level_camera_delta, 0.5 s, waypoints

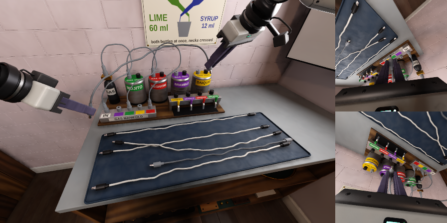R 168 168 484, -29 81 51, -84 4 -53, 16. L -261 256 311, 20 80 56, -91 -5 40, 16. Base. Camera 471, 0 65 76, 100 0 0

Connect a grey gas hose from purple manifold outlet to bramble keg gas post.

R425517605538519524484 L479537585539478483484 B500500500
